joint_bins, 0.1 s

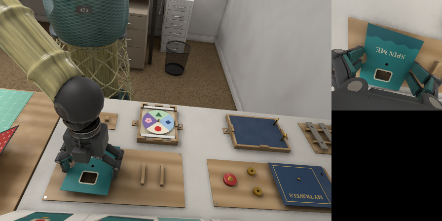R joints 118 6 39 80 -47 -55 64, 845 26 25, 1 0 -100, 28 96 0, 110. Torso joints 541. Camera 1161 79 540, -68 25 -69, 22 97 13

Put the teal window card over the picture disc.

130 126 131 131 127 128 133 239 128
